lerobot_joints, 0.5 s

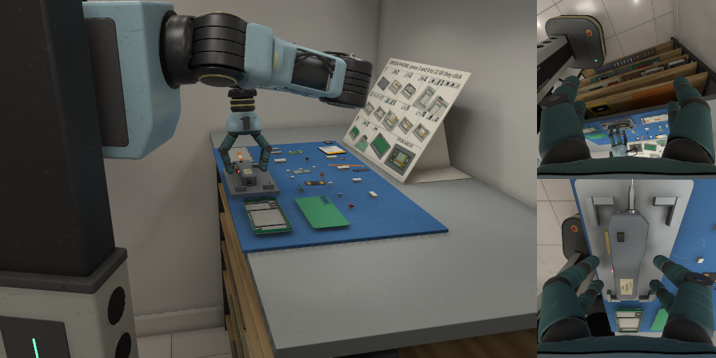R joints 66 52 -76 112 80 -98 128, 397 -201 51, -16 -6 -99, 35 -94 0, 66, tips 19 -41 131, 19 41 131, -19 40 131, -19 -40 131. L joints 82 67 -71 110 -78 92 44, 444 240 186, 0 -26 -97, 100 -1 0, 112, tips 19 66 131, 19 -66 131, -19 -66 131, -19 66 131. Torso joints 710. Base. Camera -664 -434 401, 93 16 -33, 16 -99 -1
{"right_j1.pos": 65.7, "right_j2.pos": 51.8, "right_j3.pos": -76.3, "right_j4.pos": 112.3, "right_j5.pos": 80.0, "right_j6.pos": -97.7, "right_j7.pos": 128.3, "right_grip.pos": 59, "right_thumb_x.pos": 18.7, "right_thumb_y.pos": -41.1, "right_thumb_z.pos": 131.1, "right_index_x.pos": 18.6, "right_index_y.pos": 41.1, "right_index_z.pos": 131.0, "right_middle_x.pos": -18.6, "right_middle_y.pos": 40.4, "right_middle_z.pos": 131.2, "right_ring_x.pos": -18.6, "right_ring_y.pos": -40.4, "right_ring_z.pos": 131.1, "left_j1.pos": 81.9, "left_j2.pos": 66.7, "left_j3.pos": -71.2, "left_j4.pos": 109.9, "left_j5.pos": -78.3, "left_j6.pos": 91.5, "left_j7.pos": 43.6, "left_grip.pos": 100, "left_thumb_x.pos": 18.6, "left_thumb_y.pos": 66.1, "left_thumb_z.pos": 131.0, "left_index_x.pos": 18.6, "left_index_y.pos": -66.1, "left_index_z.pos": 131.1, "left_middle_x.pos": -18.6, "left_middle_y.pos": -66.1, "left_middle_z.pos": 131.1, "left_ring_x.pos": -18.6, "left_ring_y.pos": 66.1, "left_ring_z.pos": 131.0, "t1.pos": 709.6, "forward.pos": 0.0, "left.pos": 0.0, "turn_left.pos": 0.0}

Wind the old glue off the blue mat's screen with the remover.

{"right_j1.pos": 73.1, "right_j2.pos": 51.9, "right_j3.pos": -71.8, "right_j4.pos": 114.3, "right_j5.pos": 88.7, "right_j6.pos": -105.7, "right_j7.pos": 130.7, "right_grip.pos": 59, "right_thumb_x.pos": 18.7, "right_thumb_y.pos": -41.0, "right_thumb_z.pos": 131.2, "right_index_x.pos": 18.6, "right_index_y.pos": 41.1, "right_index_z.pos": 131.0, "right_middle_x.pos": -18.6, "right_middle_y.pos": 40.8, "right_middle_z.pos": 131.2, "right_ring_x.pos": -18.6, "right_ring_y.pos": -40.4, "right_ring_z.pos": 131.1, "left_j1.pos": 81.8, "left_j2.pos": 66.8, "left_j3.pos": -71.2, "left_j4.pos": 109.9, "left_j5.pos": -78.4, "left_j6.pos": 91.4, "left_j7.pos": 43.6, "left_grip.pos": 100, "left_thumb_x.pos": 18.6, "left_thumb_y.pos": 66.1, "left_thumb_z.pos": 131.0, "left_index_x.pos": 18.6, "left_index_y.pos": -66.1, "left_index_z.pos": 131.1, "left_middle_x.pos": -18.6, "left_middle_y.pos": -66.1, "left_middle_z.pos": 131.1, "left_ring_x.pos": -18.6, "left_ring_y.pos": 66.1, "left_ring_z.pos": 131.0, "t1.pos": 710.2, "forward.pos": 0.2, "left.pos": 0.1, "turn_left.pos": 0.0}
